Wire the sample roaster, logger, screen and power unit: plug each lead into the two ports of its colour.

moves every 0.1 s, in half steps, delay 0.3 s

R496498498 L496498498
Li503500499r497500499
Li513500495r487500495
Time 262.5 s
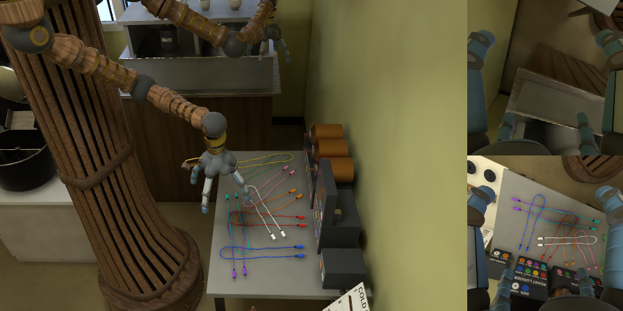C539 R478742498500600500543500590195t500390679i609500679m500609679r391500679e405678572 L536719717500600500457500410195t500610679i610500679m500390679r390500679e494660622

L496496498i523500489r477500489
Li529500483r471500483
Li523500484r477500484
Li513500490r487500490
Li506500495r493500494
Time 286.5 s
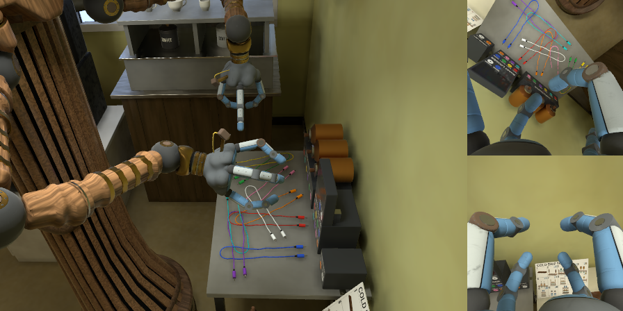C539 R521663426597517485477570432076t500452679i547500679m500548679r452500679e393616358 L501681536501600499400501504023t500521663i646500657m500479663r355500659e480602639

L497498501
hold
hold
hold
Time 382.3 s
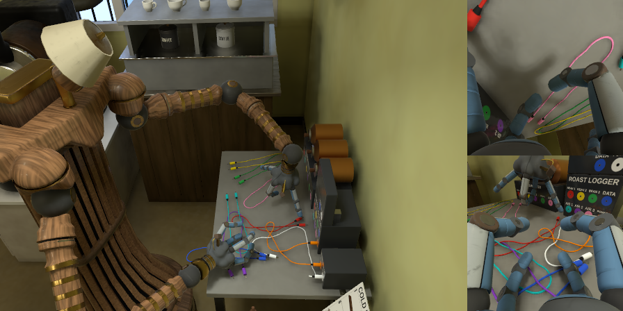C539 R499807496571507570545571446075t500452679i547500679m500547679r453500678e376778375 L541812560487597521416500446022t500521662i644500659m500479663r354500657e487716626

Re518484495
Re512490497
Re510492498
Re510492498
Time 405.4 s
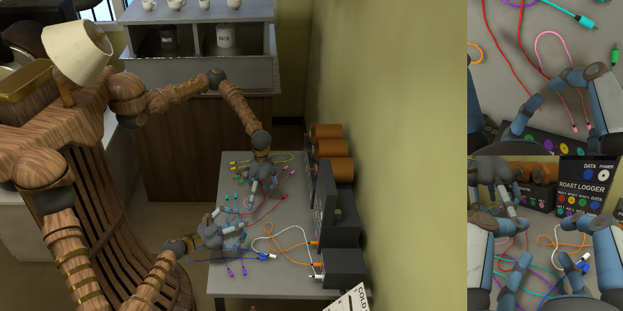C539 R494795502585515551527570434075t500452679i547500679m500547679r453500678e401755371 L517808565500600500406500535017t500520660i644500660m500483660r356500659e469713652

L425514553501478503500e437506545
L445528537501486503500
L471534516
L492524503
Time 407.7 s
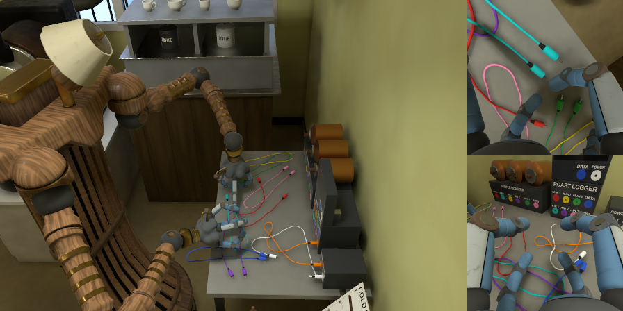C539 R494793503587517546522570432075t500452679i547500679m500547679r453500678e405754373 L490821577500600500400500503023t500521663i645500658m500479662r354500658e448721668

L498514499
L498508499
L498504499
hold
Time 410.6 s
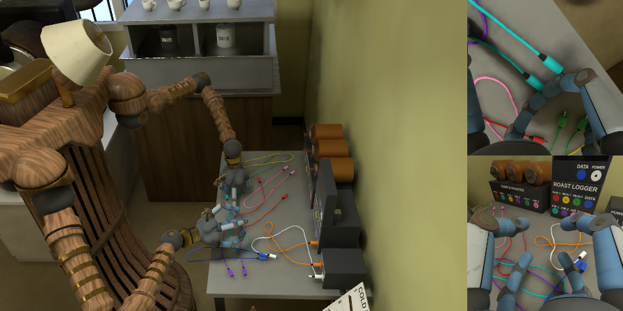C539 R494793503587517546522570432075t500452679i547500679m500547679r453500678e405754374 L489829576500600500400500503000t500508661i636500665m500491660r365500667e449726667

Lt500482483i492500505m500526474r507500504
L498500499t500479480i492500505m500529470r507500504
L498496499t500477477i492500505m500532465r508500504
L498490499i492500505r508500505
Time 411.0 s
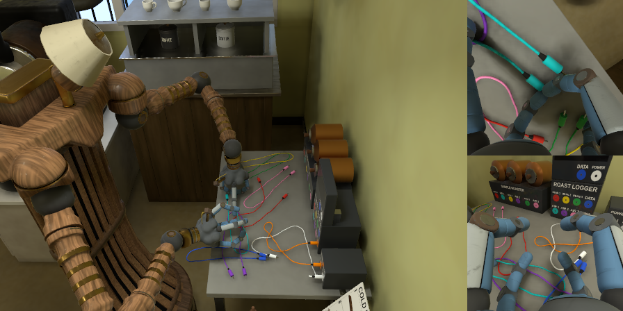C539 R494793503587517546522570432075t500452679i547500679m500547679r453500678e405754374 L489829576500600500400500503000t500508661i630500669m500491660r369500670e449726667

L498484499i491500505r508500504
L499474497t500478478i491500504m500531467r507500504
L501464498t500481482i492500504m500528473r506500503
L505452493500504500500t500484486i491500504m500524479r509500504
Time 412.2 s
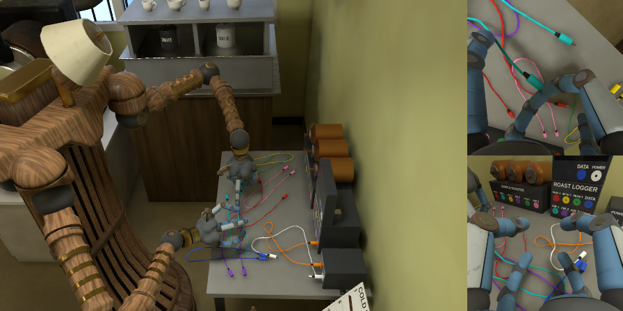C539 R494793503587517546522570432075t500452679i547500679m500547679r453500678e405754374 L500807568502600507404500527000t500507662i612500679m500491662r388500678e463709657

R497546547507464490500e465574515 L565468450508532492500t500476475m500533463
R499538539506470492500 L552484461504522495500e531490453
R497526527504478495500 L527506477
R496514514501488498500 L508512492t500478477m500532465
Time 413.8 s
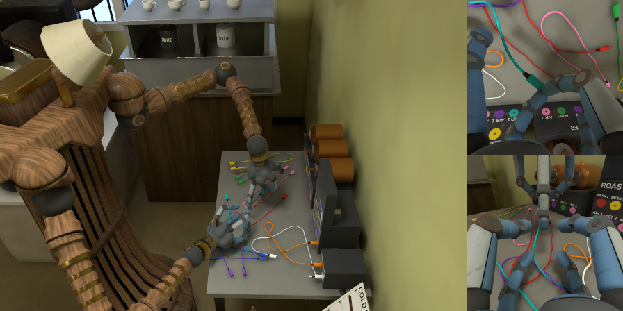C539 R497805522567504574551571451064t500458679i542500679m500542679r457500678e398775383 L524797552514598515426500567000t500507663i613500678m500491662r388500678e481699636

R539486541504498495500t500505500i495500500m500495500r504500500e540512543
R536486542t500505500i495500500m500495500r504500500e541508542
R535484541503500499500t500505500i495500500m500495500r504500500e539506541
R532482538t500505500i495500500m500495500r504500500e535504539
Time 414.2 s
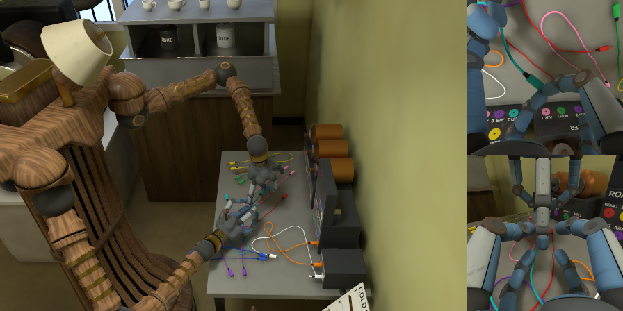C539 R506803531565498576555571455051t500465679i536500679m500536679r462500678e402783394 L524797552514598515426500567000t500507663i614500678m500491662r385500677e481699636

R527484533t500505500i495500500m500495500r504500500e529504534
R519488526t500505500i495500500m500495500r504500500e523502527
R513490516t500505500i495500500m500495500r504500500e517500521
R508490512t500505500i494500500m500495500r504500500
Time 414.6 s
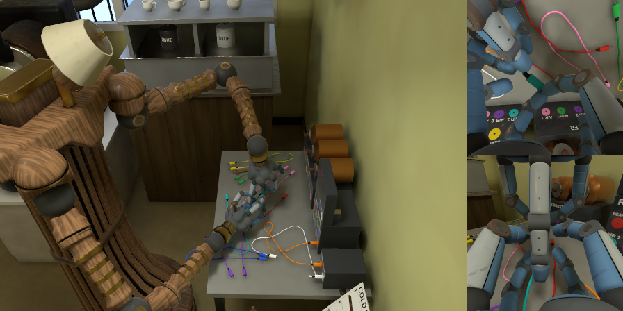C539 R515800540564496577556571457039t500471679i530500679m500531679r466500679e410784403 L524797552514598515426500567000t500507663i614500678m500491662r385500677e481699636

R505492509t500505500i494500500m500495500r504500500
R504494506t500505500i494500500m500495500r505500500
R501496503t500505500i494500500m500494500r505500500
Rt500501500i494500500m500494500r505500500
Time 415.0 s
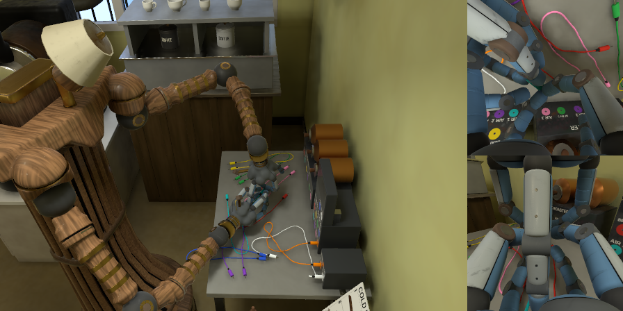C539 R519798545564496577556571457028t500477679i525500679m500525679r471500679e414784407 L524797552514598515426500567000t500507663i614500678m500491662r385500677e481699636

Rt500499499i494500499m500494499r505500500
Rt500499499i493500499m500494499r505500500 Lt500486487i501500499m500520481
Ri496500500m500494500r505500500 Lt500489489m500517485
Ri499500499r505500500
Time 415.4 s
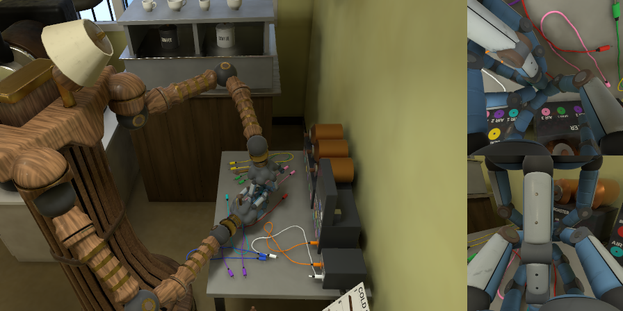C539 R520798546564496577556571457017t500482680i518500680m500519679r476500679e415784408 L524797552514598515426500567000t500507663i614500678m500491662r385500677e481699636

Rm500495500r505500500 Lt500487488m500519483
Rm500494500r506500500 Lt500485486m500522480
Rm500499499r506500499 Lt500488489i499500501m500518485r501500500
Ri498501499m500497498r502500499 Lm500517486
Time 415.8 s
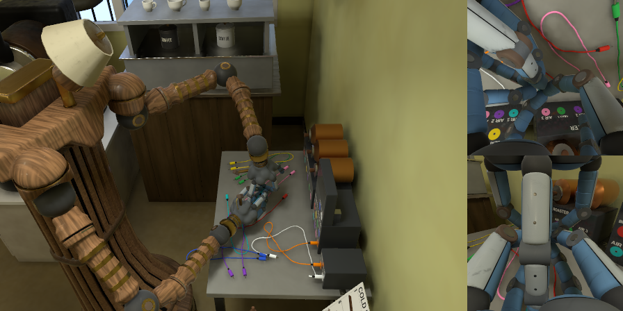C539 R520798546564496576556571457012t500480679i514499680m500513679r482500679e415784408 L524797552514598516426500567000t500507663i615500677m500492662r385500677e481699636

Rt500506497i490501495m499489493r508500495
R496494500t500511494i482500490m499481489r515500490 Lr499500500
Rt500513493i480500488m500479487r518500488
Rr518500489 Li501500499
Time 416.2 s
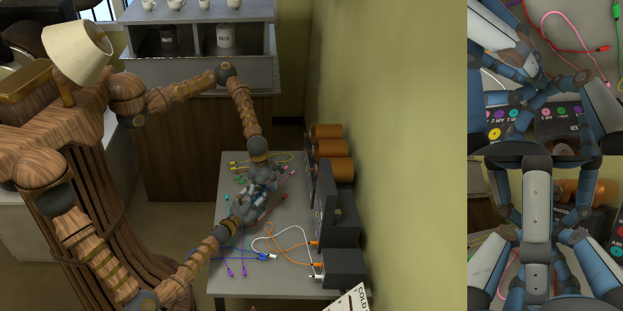C539 R520798546564496577556571457011t500480679i516499679m501511680r486500680e415784408 L524797552514598515426500567000t500507663i615500677m500492662r386500678e481699636

Rt500513493i480500488m500479487r519500489 Lt500486487m500520481
Rt500514493i479500487m500478486r520500488 Lt500484484m500524477
Rt500514492 L498498499501500498500t500486488m500520482
Lt500495496m500507494
Lt500501500i499500501m500499500
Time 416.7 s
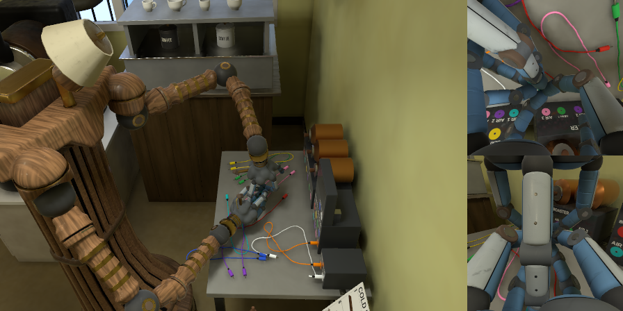C539 R520798546564496576556571457008t500482678i513500678m500509679r487500678e415784408 L524797552514598515426500567000t500507663i615500677m500492662r385500678e481699636

Lt500502500
Lt500504500i503500499m500497500r496500498
Lt500509500i516500491m500492501r483500491
Lt500511500i520500489m500489501r481500489
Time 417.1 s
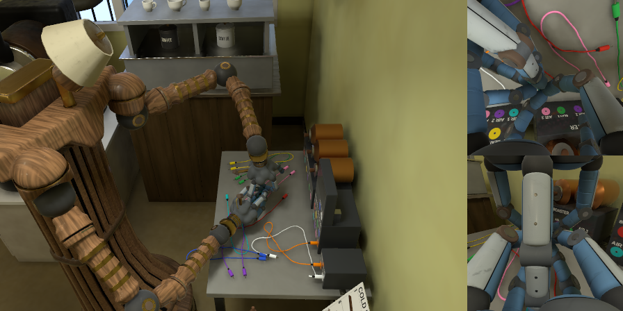C539 R520798546564496576556571457007t500482678i513500678m500509679r487500678e415784408 L524797552514598516426500567000t500508663i615500677m500491662r385500678e481699636

L496498498t500509500i520500488r483500490
Li516500488r486500490
Ri479499487m501478486 Li508500494r489500491
Li509500494m500499500
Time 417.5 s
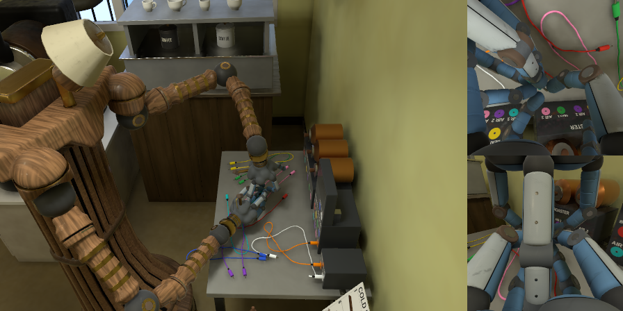C539 R520798546564496577556571457007t500482678i513500678m500509679r487500678e415784408 L524797552515598516426500567016t500518663i631500669m500483663r369500669e481699636

Li512500491r495500496
L496496498
L504494506i514500488
L515490520i515500487
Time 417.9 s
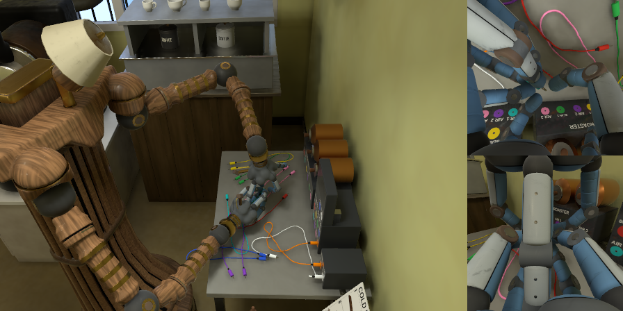C539 R519798546564496577555571457007t500482678i513500678m500509679r487500678e415784407 L524797552515598516426500567022t500521663i634500667m500479663r359500662e481699636

L534476538i515500486r499500499
R497496501 L549458554i513500487e481480524
R503496497500506500500 L545434552i501500499e481464520
R513500490498514506500e512494503 L535416541500502500500i496500504e479454517
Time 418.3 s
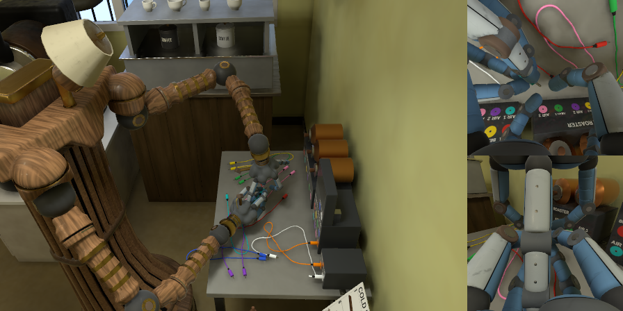C539 R520798546564497577555571457007t500482678i513500678m500509679r487500678e415783407 L527795555515598516426500567022t500521663i646500657m500479663r355500658e481699637

R525508482495524511500e540466498 L518416523500512500500i495500505e482458512
R537512475494532513500e563440501 L505424509499522502500i496500504e484466511
R548516470491538516500e568438514 L497432501499534502500e484472511
R557520468489548519500i479498487m501478486r519499488e566450535 L489440495498550504500e482480516
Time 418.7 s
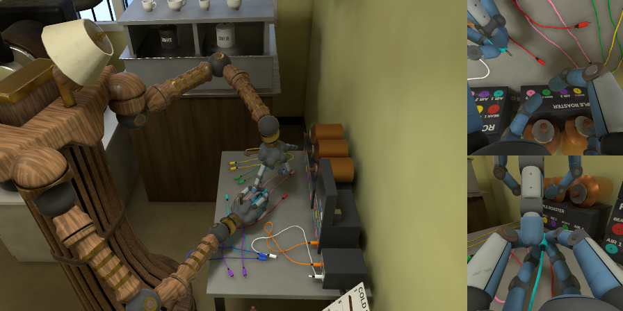C539 R522799545570499572550572452007t500482678i513500678m500509679r487500678e416783408 L537781566515598515427500569022t500521663i649500654m500479663r354500658e475691643

R564526467488556523500 L481448488498562504500e481488518
R568530468488558523500 L472458484498566506500e484496517
R568534475490556524500 L469468480499564506500e490504513
R564538484490554522500 L471478481500556504500e494506508
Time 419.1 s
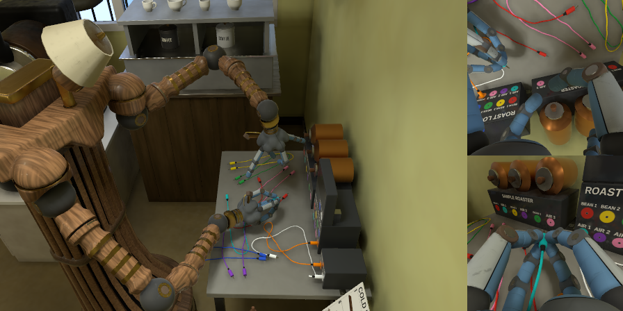C539 R535803538587513547524573436007t500482678i513500678m500509679r487500678e429771411 L536767565516598509452500588022t500521663i646500657m500479663r354500658e470684646

R551536492491546520500 L477486483500546504500e498506504
R532526496494534515500 L481492488500532504500
R518512499497520507500 L486492492499518502500
R505504498499510502500 L492494494500508500500
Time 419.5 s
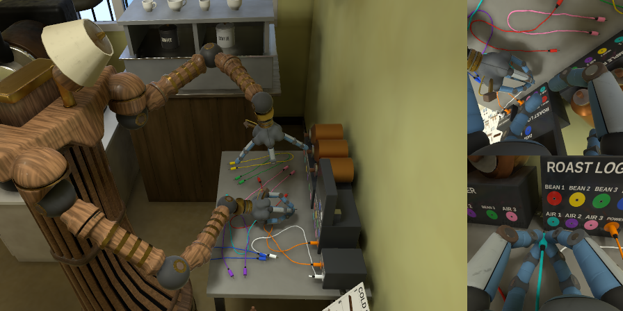C539 R550813532595531509484569429007t500482678i513499678m500509679r487500678e439770430 L530761561515599501496499600022t500521663i646500657m500479663r354500658e467683650

R499498497
hold
hold
hold
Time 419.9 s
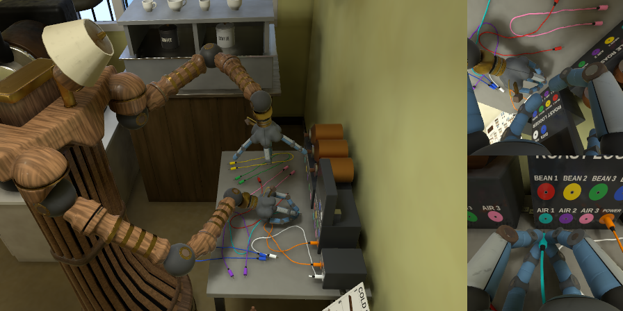C539 R554816531593536496472566430007t500482678i513499678m500509679r487500678e443769442 L528760560514599499509499600022t500521663i646500657m500479663r354500658e466683651

hold
hold
R499498497
Rt501515491i479498486m502479486
hold
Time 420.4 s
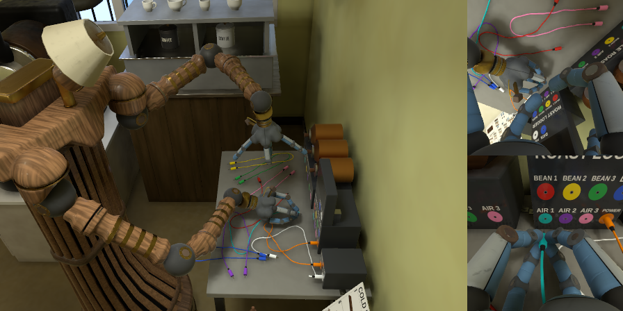C539 R554816531593536496472566430007t500482678i513499678m500509679r487500678e443769442 L529760560514599499509499600022t500521663i646500657m500479663r354500658e466684651

hold
R505496498t501514492i480498488m502481488r517499490
R515496496501498498500t501512493i482498489m502483489r514499491
R527498494500496496500t501511494i484498491m502485491r512499493
R534498493501494494500t501510494i485498491m501486492r511499493
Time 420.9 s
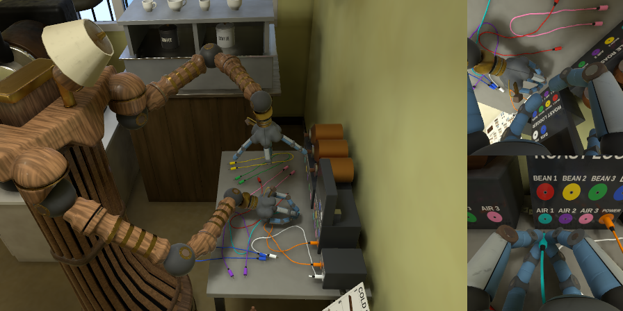C539 R554816531593536496472566430007t500482678i513499678m501509679r487500678e443769442 L529760560514599499509499600022t500521663i646500657m500479663r354500658e467684651

R532500492501494494500t501510495i486498492m501487493r510499495
R524504495t501510495m501488493
R516506498t501509495i487498492r509499495
R512506498t501509495i487498493m502489494
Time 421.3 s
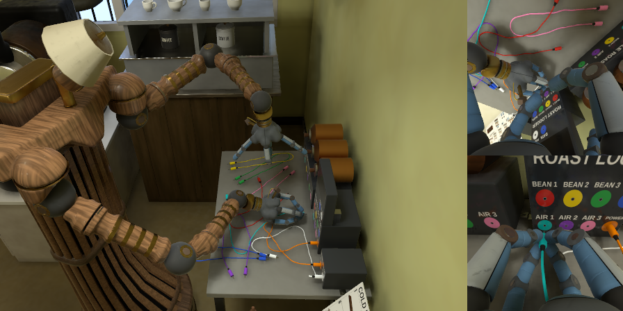C539 R560816530594533498475567430008t500481678i514499678m501509679r487500678e444768443 L529760560514599499509499600022t500521663i646500657m500479663r354500658e467684651

R510506498t501509495
R508506497t501509495
R505504498t501509495i487498493r508499495
R503502499
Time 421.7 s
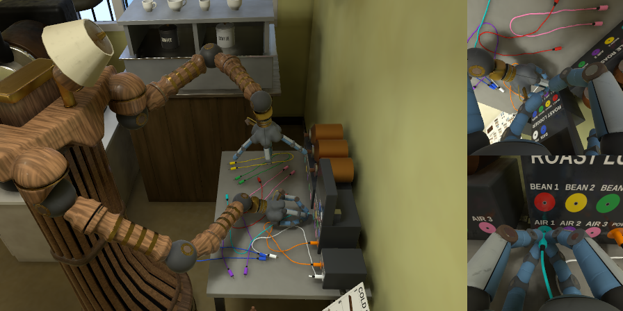C539 R565818530595532500477567429008t500481678i514499679m501509679r486500679e444768444 L529760560514599499509499600022t500521663i646500657m500479663r354500658e466684651

R505502498t501509495
R504504500
R505506498
R505506498
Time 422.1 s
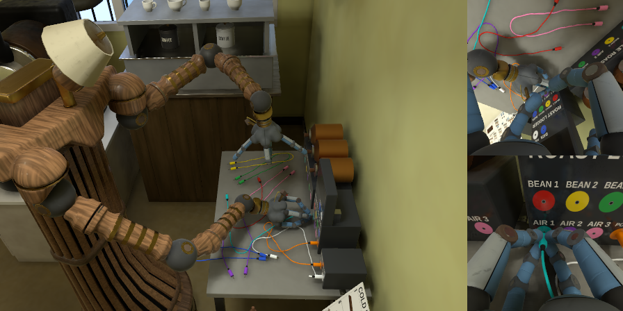C539 R566819530595532500477567429008t500481678i514499679m501509679r486500678e444768446 L528760560514599500509499600022t500521663i646500657m500479663r354500658e467684651

hold
R505504498
hold
hold
